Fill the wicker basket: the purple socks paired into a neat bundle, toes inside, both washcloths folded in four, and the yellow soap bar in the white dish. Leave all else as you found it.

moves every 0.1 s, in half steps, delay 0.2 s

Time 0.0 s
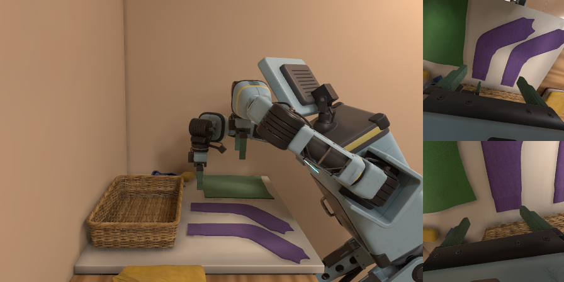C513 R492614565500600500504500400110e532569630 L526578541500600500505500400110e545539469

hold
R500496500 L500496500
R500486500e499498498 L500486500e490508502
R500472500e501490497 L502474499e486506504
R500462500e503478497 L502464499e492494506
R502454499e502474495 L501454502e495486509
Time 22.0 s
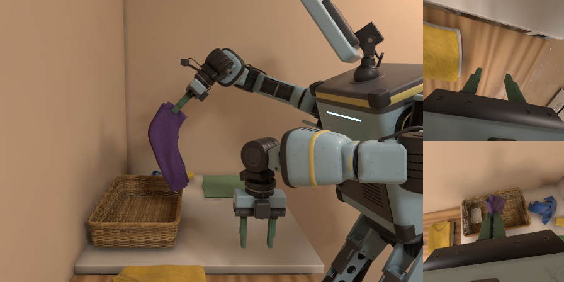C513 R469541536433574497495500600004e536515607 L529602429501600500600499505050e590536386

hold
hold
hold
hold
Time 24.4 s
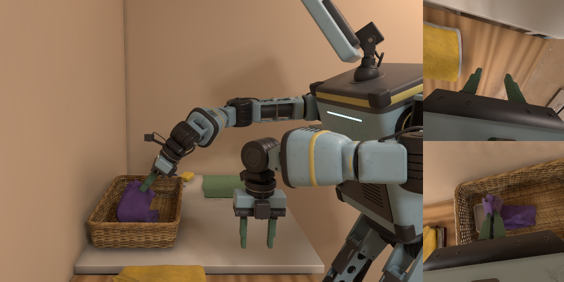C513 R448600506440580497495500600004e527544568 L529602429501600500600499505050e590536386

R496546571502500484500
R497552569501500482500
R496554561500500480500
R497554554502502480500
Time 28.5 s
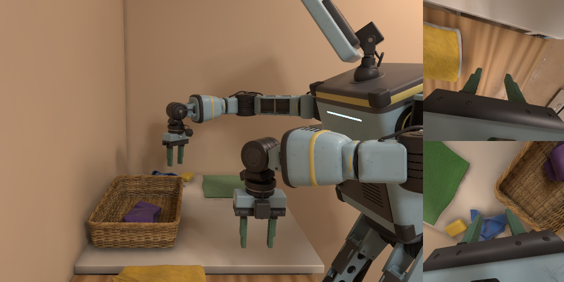C513 R467604590499600494447495415051e538543618 L529602429501600500600499505050e590536386

R516556578506456499500
R510534548504474500500
R503512516
hold
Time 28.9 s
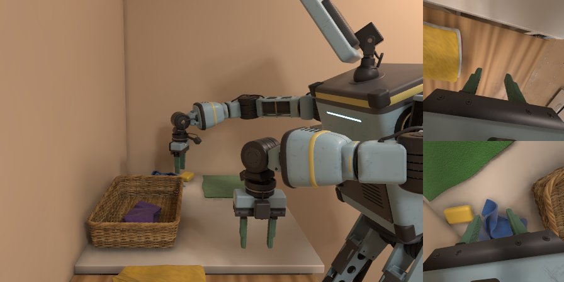C513 R470616607501600499478500402055e543546624 L529602429501600500600499505050e590537385

R500500500500500500500
hold
R500504500
R503528501
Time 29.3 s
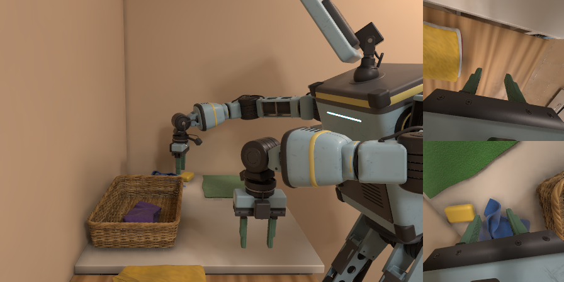C513 R470616608500600500479500402055e543547625 L529602429501600500600499505050e590537385

R504554505
R505564507
R504558505
R503546501
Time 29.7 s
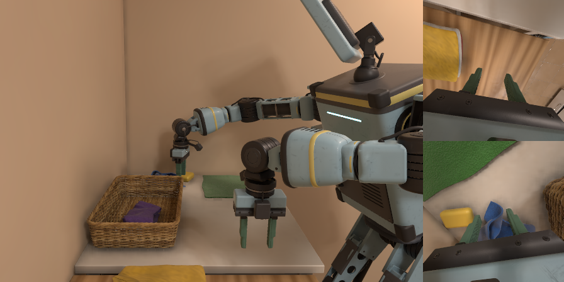C513 R471624609501600500479500402055e543549624 L529602429501600500600499505050e590537385

R502536499
R500522500
R500510500500500500460
R500506500500500500460
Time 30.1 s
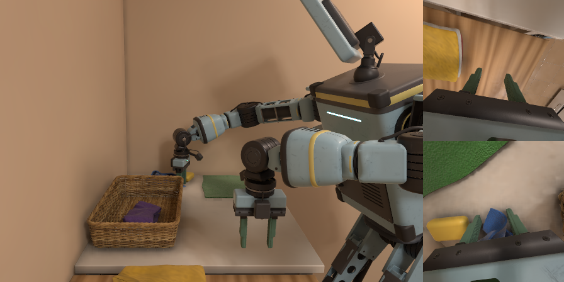C513 R471634609501600500479500402055e543554622 L529602429501600500600499505050e590537385

R502504499500500500490
R503506497500498500490
R500504500500500500490
R500504500500500500490
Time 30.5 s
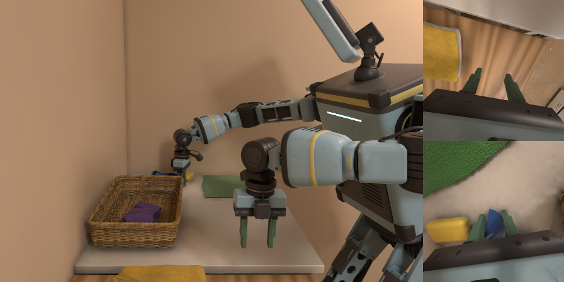C513 R472634609500600500479500402036e543554622 L529602429501600500600499505050e590537385

R501504502500500500490
R501506502500500500490
R500506500500500500492
R500506500500500500492
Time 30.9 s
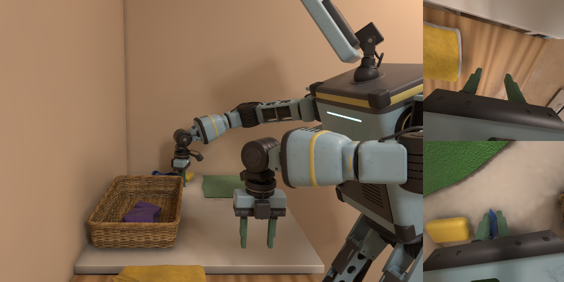C513 R472634609500600500480500402016e543554623 L529602429501600500600499505050e590537385

R498506501500500500495
hold
hold
hold
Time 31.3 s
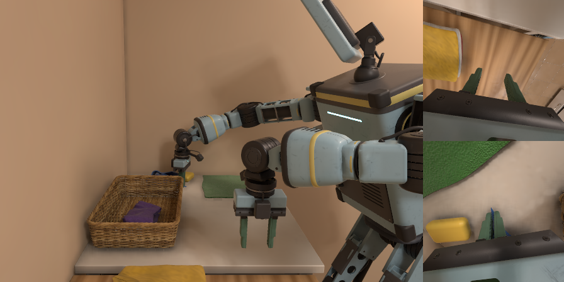C513 R472634609500600500480500402005e543554622 L529602429501600500600499505050e590537385

hold
R499506503500500500490
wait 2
R510466483509504501500 L502498495497476497510
R520426465516510502500 L508496488491454495521
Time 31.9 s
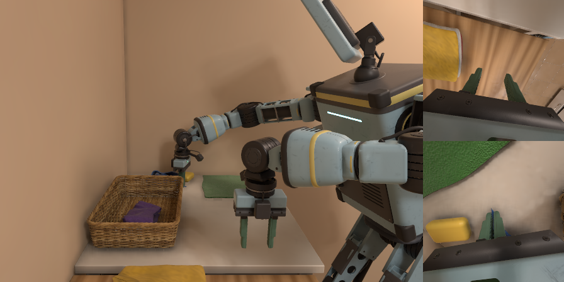C513 R472634609500600500480500402004e543554622 L529602429501600500600499505050e590537385

R524402455519512503500 L511492485489446496500
R527404456520514502500 L511494485491444493515
R527404456521514504500 L511494485491444493500
R525406457520512502500 L509496485491444493510
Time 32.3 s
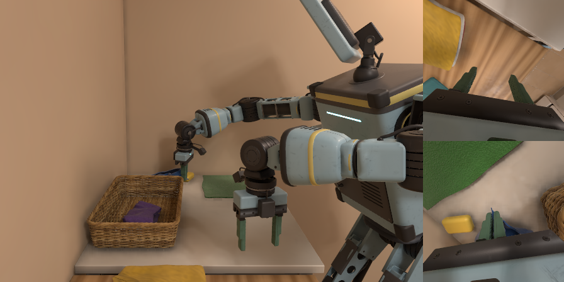C513 R475621603499600509474509404004e544548626 L530601427504600496595498532071e590536386

R525406457520512502500 L509494485489446496500e497490503
R526404454519514503500 L512494486489446496507e497488503
R530408448512514503500 L511494489492446492500
R536420441504516505500 L509500490494446492500
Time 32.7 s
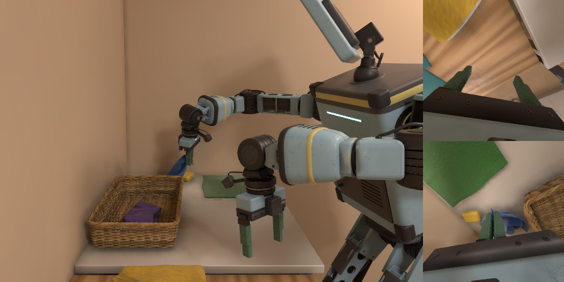C513 R481601593498597524465522409004e543540625 L533600424511599492573498569093e589535386

R541430432494516507500 L504498494496448491500
R546436424483518507500 L504498498498450490500
R547442421479518507500e498478494 L503500501500450489500
R549444420477518508500e498478494 L500500500500450489500
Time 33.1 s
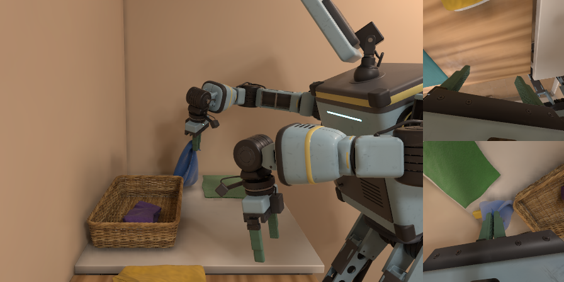C513 R489583580496596528454523414004e541533622 L534599422520598494539498592100e589534387

R550442418476520510500e497480493 L499500498501450491500
R547442417474518511500e495480489 L500498500501452491500
R547442417473518509500e494478487 L500498500500450489500e501498502
R548444419475518508500e493478483 L500500500500450489500
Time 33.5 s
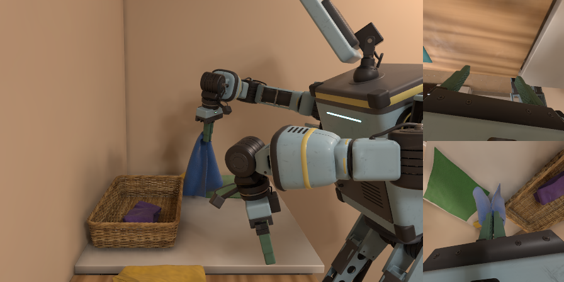C513 R499570563492599513441506419004e541529621 L534599422528596503501497600100e587536388

R547440417476518510500e491476480 L498500501501450491500
R546446415476518510500e487478471 L500502500501452491500
R541448413478518509500e484472459 L497496499501452493500
R539464409483516505500e479474446 L501502502502454490500
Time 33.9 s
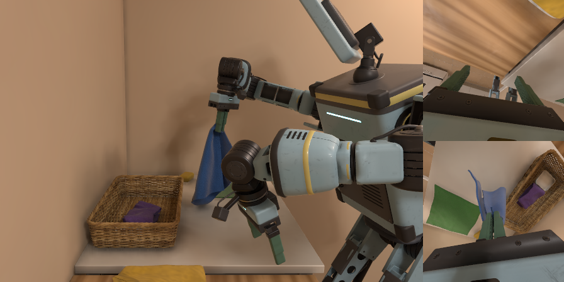C513 R510557545485599497431487428004e539524617 L535599422532593515463498593100e588537387

R532474402485514504500e477472431 L500500500503456492500
R528482397487512506500 L500498500505458496500
R527486395489512505500 L500500500507460497500
R527488395491512504500 L500500500507460497500
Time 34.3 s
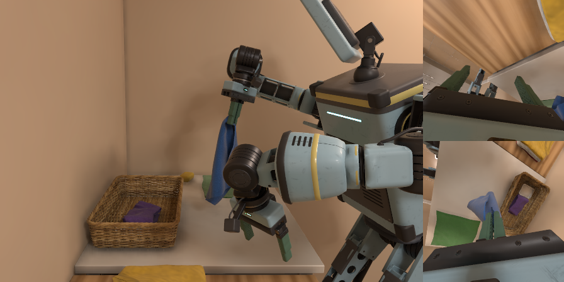C513 R518548524479597485424474440004e535517605 L534599422530591527433500574100e590537386

R525488396491512504500 L500498500507460495500
R526488398489512505500 L500500500507460495500
R527486395489512505500e503476410 L500500500507460495500
R525488402491512504500e507478414 L500498500507462495500
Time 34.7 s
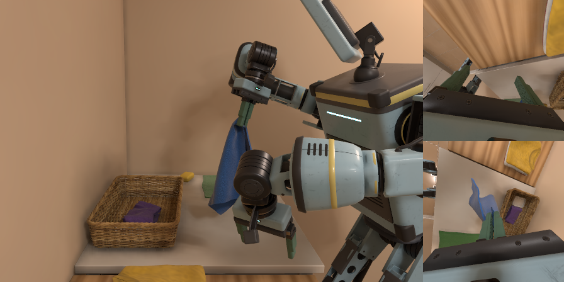C513 R524545501475595481420469449004e531513585 L534599422522589540413499550100e595538382

R516492441e507486449 L499498498504476498500
R505498481496502502500
hold
hold
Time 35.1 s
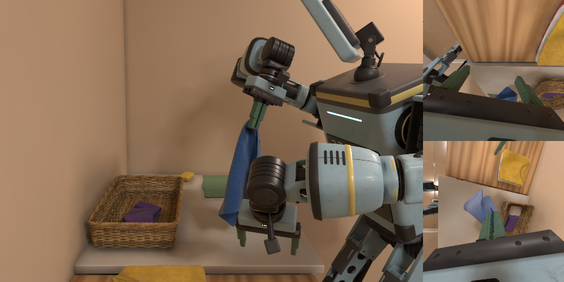C513 R529543482471593478417464457004e532509568 L534599422513586548403500526100e601539379

hold
hold
hold
L499500498
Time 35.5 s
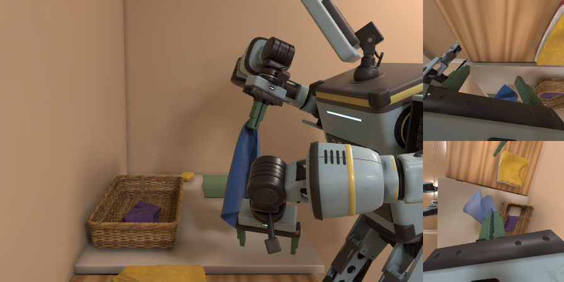C513 R528543482471593477417463457004e532509568 L534598422513587548403500526100e601539379

hold
hold
hold
hold
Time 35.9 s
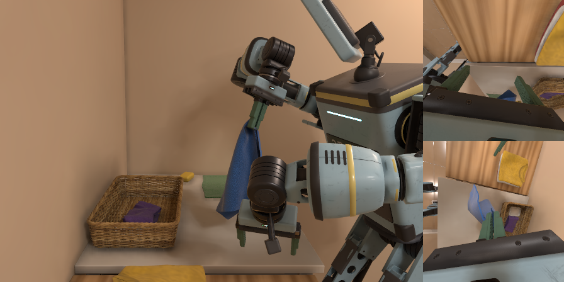C513 R528543482471593477418463457004e532509568 L534598422513587548403500526100e601539379

hold
hold
hold
hold
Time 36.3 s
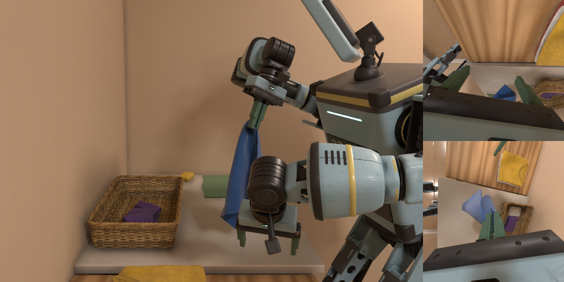C513 R528543482471593477418463457004e532509568 L534599422513587548403500526100e601539379

hold
hold
hold
hold
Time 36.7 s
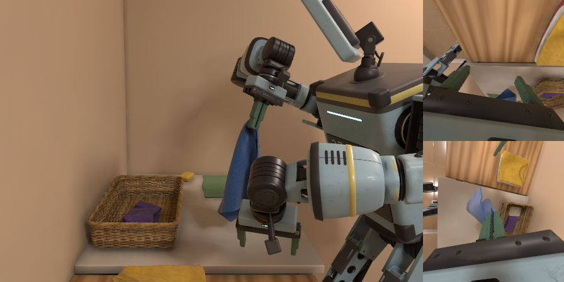C513 R528543482471593477418463457004e532509568 L534599422513587548403500526100e601539379

hold
hold
hold
hold
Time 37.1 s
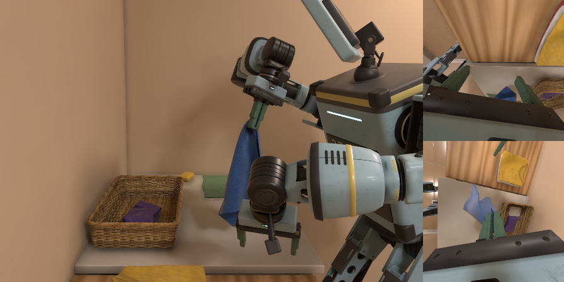C513 R528543482471593477418463457004e532509568 L534599422513587548403500526100e601539379

hold
hold
hold
hold
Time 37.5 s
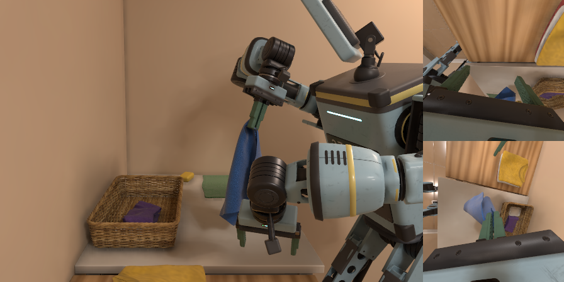C513 R528543482471593477418463457004e532509568 L534599422513587548403500526100e601539379

hold
hold
hold
hold
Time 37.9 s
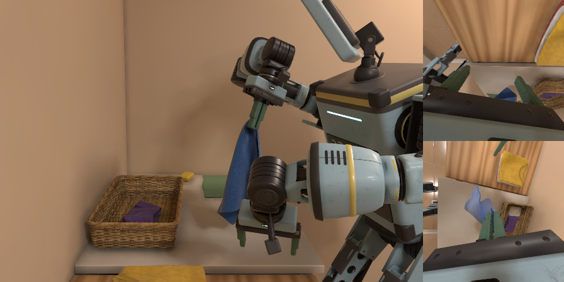C513 R528543482471593477418463457004e532509568 L534599422513587548403500526100e601539379

hold
hold
hold
hold
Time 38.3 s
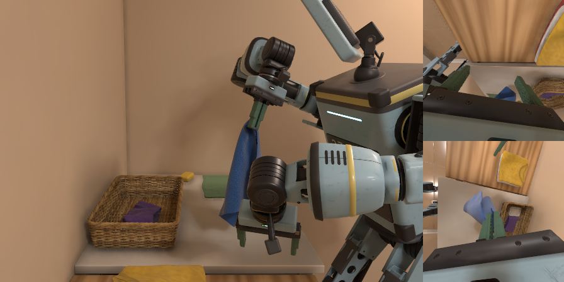C513 R528543482471593477418463457004e532509568 L534599422513587548403500526100e601539379

hold
hold
hold
hold
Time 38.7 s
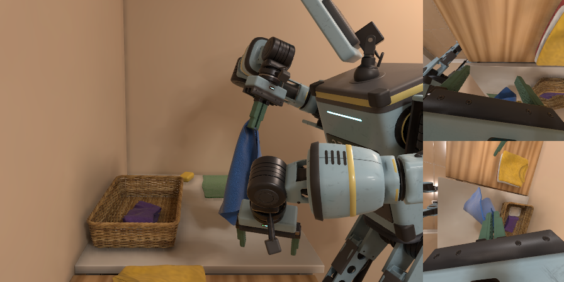C513 R528543482471593477418463457004e532509568 L534599422513587548403500526100e601539379

hold
hold
hold
hold
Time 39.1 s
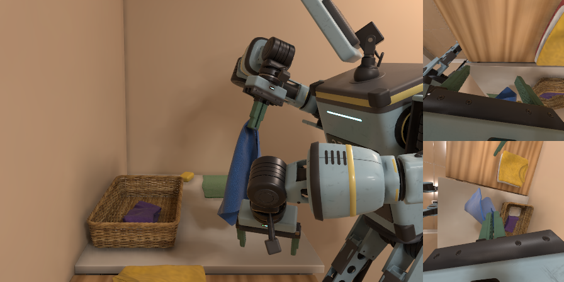C513 R528543482471593477418463457004e532509568 L534599422513587548403500526100e601539379

hold
hold
hold
hold
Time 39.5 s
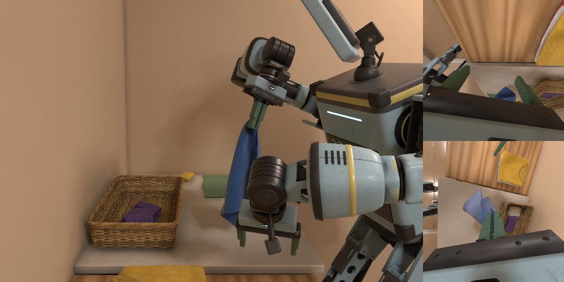C513 R528543482471593477418463457004e532509568 L534599422513587548403500526100e601539379

hold
hold
hold
hold
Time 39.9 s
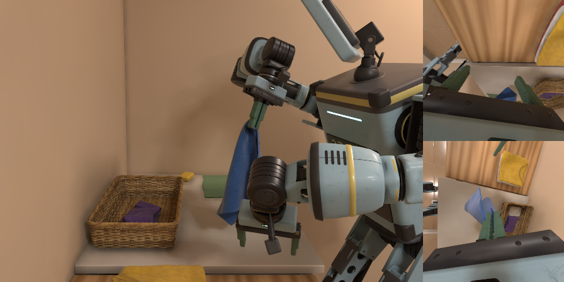C513 R528543482471593477418463457004e532509568 L534599422513587548403500526100e601539379

hold
hold
hold
hold
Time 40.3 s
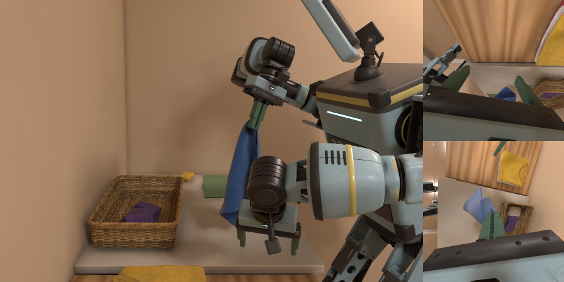C513 R528543482471593477418463457004e532509568 L534599422513587548403500526100e601539379

hold
hold
hold
hold
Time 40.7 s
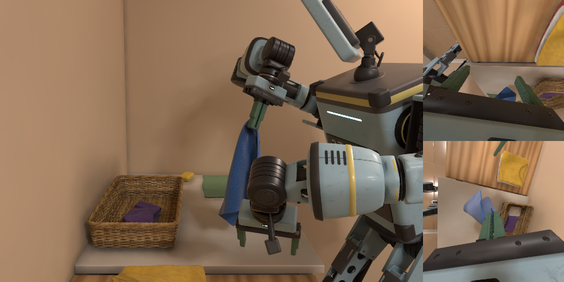C513 R528543482471593477418463457004e532509568 L534599422513587548403500526100e601539379

hold
hold
hold
hold
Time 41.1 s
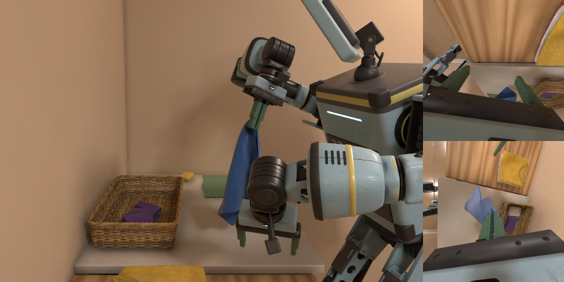C513 R528543482471593477418463457004e532509568 L534599422513587548403500526100e601539379

hold
hold
hold
hold
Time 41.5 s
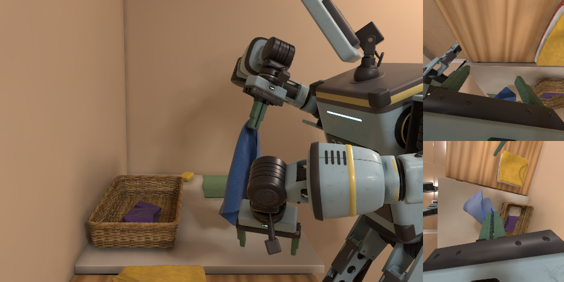C513 R528543482471593477418463457004e532509568 L534599422513587548403500526100e601539379

hold
hold
hold
hold
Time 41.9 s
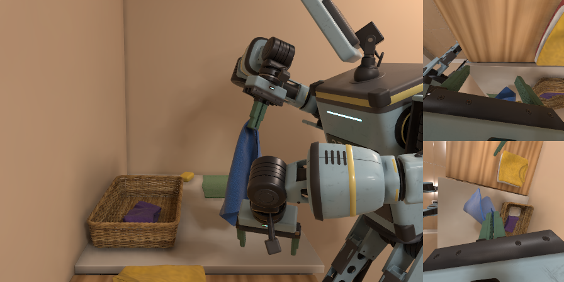C513 R528543482471593477418463457004e532509568 L534599422513587548403500526100e601539379

hold
hold
hold
hold
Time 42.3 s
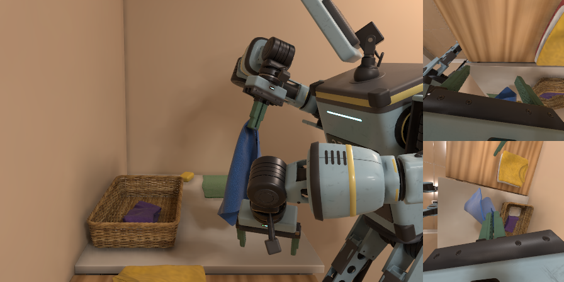C513 R528543482471593477418463457004e532509568 L534599422513587548403500526100e601539379

hold
hold
hold
hold
